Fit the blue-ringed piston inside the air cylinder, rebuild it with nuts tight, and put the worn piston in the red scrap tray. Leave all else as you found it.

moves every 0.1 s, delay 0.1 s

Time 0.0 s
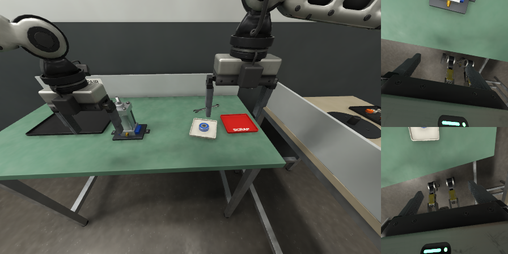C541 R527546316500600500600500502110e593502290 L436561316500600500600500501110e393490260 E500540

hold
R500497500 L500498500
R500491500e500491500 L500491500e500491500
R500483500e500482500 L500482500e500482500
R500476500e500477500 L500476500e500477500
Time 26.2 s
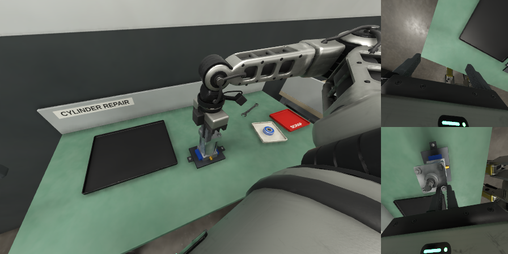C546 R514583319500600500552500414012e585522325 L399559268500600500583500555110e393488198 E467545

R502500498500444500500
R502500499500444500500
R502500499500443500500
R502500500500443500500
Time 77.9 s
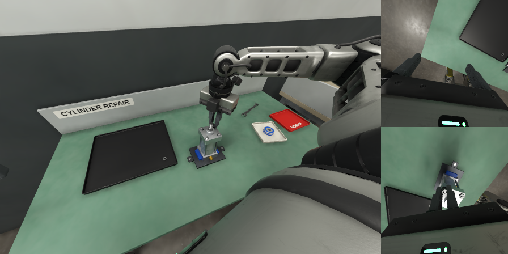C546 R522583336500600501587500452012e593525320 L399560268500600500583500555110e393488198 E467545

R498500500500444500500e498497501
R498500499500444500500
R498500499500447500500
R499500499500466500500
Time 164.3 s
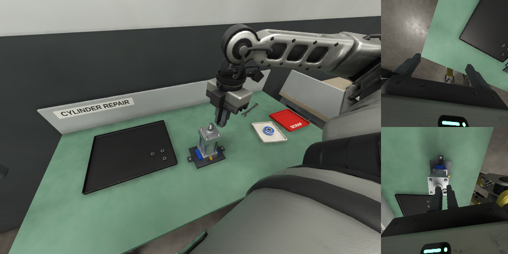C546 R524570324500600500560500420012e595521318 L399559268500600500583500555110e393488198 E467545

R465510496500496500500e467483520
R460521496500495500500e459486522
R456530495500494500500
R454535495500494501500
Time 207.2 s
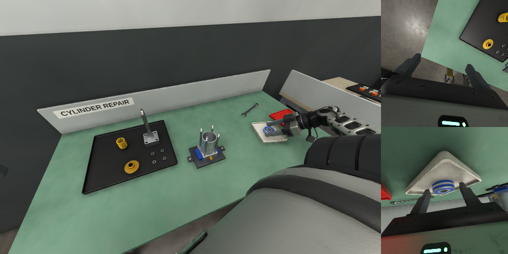C546 R596616361438570534452500412071e614560274 L399559268500600500583500555110e393488198 E467545

hold
R500500500500500499460
R500500500500500500460
R500500500500500500460
R500500500500500500490
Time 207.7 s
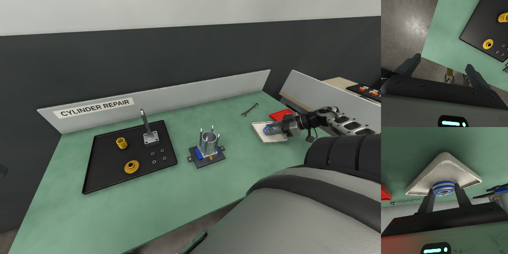C546 R596616361438571534452500413047e614560274 L399559268500600500583500555110e393488198 E467545

R500500500500500500490
R500500500500500500490
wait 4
R499487500e501498497
R495474500e503494494
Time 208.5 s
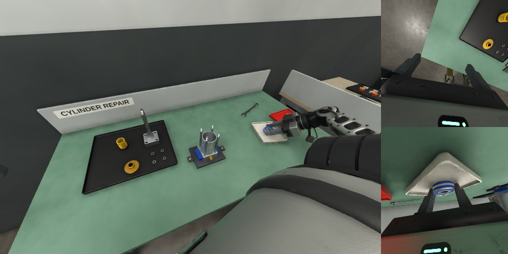C546 R596616361438571534452500413047e614560274 L399559268500600500583500555110e393488198 E467545

R483472501500502500500
R470476501500505500500
R457480502500508500500
R449481502500509501500e503494492
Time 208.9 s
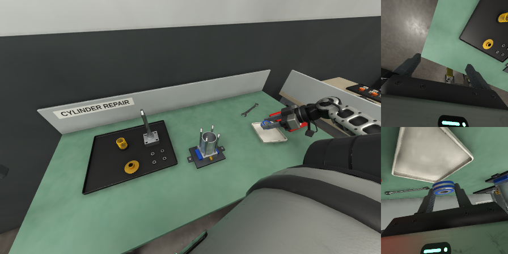C546 R587605362441571538447501415047e616557270 L399560268500600500583500555110e393488198 E467545

R445482502500510501500e503492498
R444481503500510500500e504486506
R443481502500509500500e503484515
R443481502500510501500e501484523
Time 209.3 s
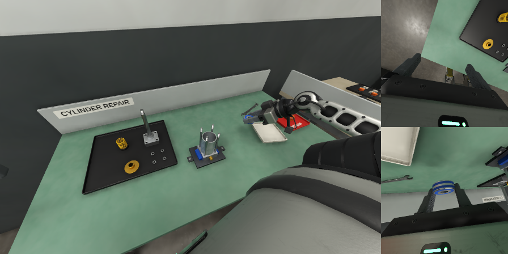C546 R563597363447571546435501424047e618552270 L399559268500600500583500555110e393488198 E467545

R443482502500510501500e498486530
R444482502500510501500e495483538
R445481502500510501500e490473548
R445482500499510500500e484468555
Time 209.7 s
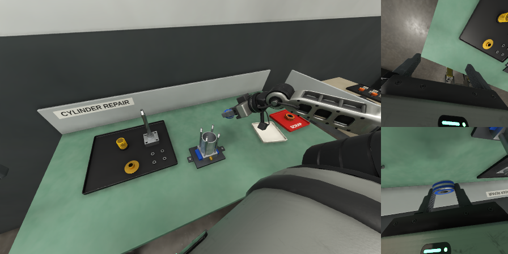C546 R538589363453571553425501434047e617545282 L399559268500600500583500555110e393488198 E467545

R444482499499511500500
R444482497500511501500
R445481496500510501500
R445481494500510501500
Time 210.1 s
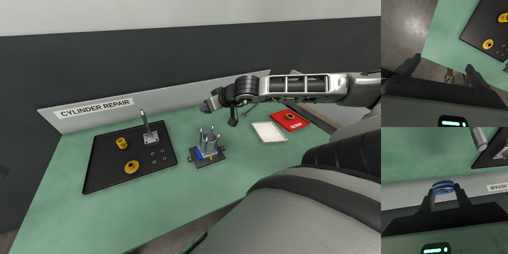C546 R514582362462571559416501445047e606532307 L399559268500600500583500555110e393488198 E467545

R445482492500510501500
R445482490500510500500
R445481489500510500500e428474532
R445482487500510500500e427475523
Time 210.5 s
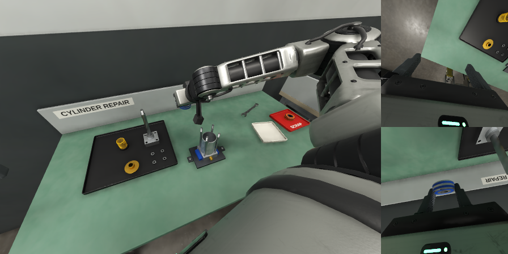C546 R491574358471571564409500458047e581521327 L399559268500600500583500555110e393488198 E467545

R446481486500510501500e428480514
R447482485500509501500e430484506
R450484486500508500500
R456487488500507500500
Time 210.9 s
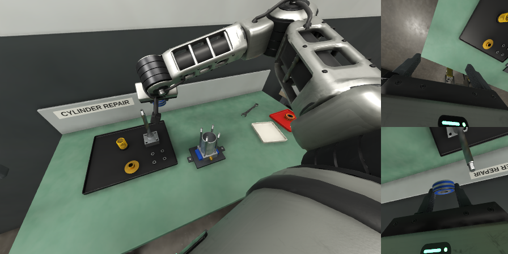C546 R468566352480571568404500472047e550512334 L399560268500600500583500555110e393488198 E467545

R466495490500506500500
R476504493500504500500
R487512497500502501500
R495515499
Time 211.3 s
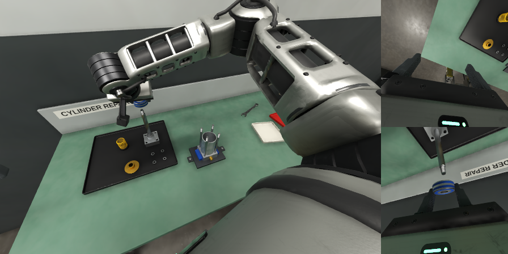C546 R454566348486571569402500480047e530511332 L399560268500600500583500555110e393488198 E467545

R499510500
hold
hold
R500500500500500499500
hold
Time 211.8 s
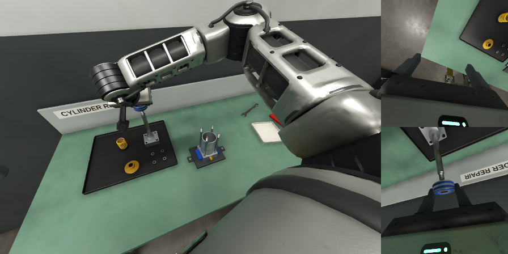C546 R454569348486571569402499480047e528513332 L399560268500600500583500555110e393488198 E467545

hold
hold
R500501500
R500503500
R500505500
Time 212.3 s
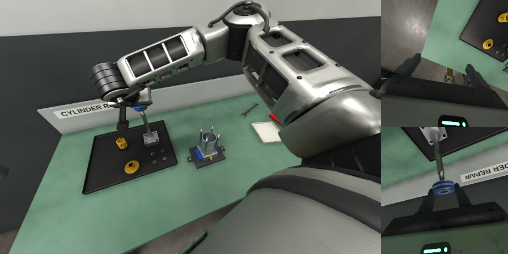C546 R454569348486571569402500480047e528513332 L399560268500600500583500555110e393488198 E467545

R500505500
R500505500
R500506499
R500506500
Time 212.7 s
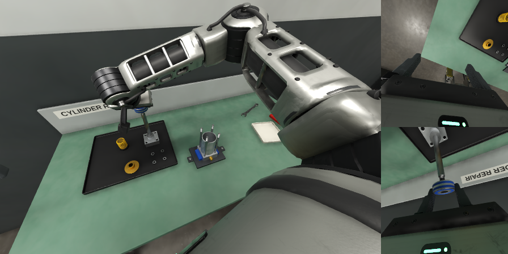C546 R454571348486571569402500480047e528514332 L399560268500600500583500555110e393488198 E467545

R500505500
R500505500
R500505500e498499499
R500505500
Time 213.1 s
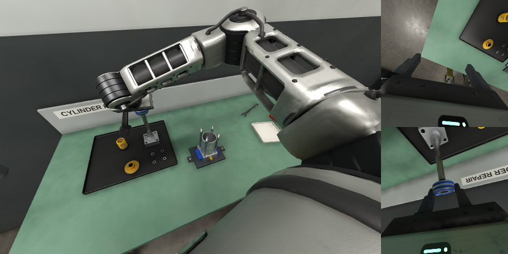C546 R454574348486571569402500480047e527515332 L399560268500600500583500555110e393488198 E467545

R500505500
R501506500
R501505500
R500504500
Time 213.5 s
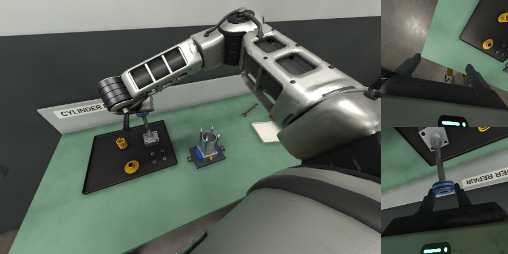C546 R454576348486571569402500480047e527516332 L399559268500600500583500555110e393488198 E467545

hold
hold
hold
R500511500
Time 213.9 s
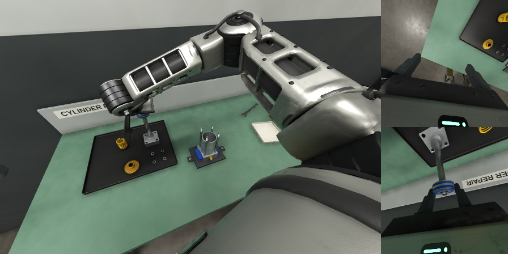C546 R454577348486571569402500480047e526516332 L399559268500600500583500555110e393488198 E467545

R500524500
R500532500
R500532500
R500532500
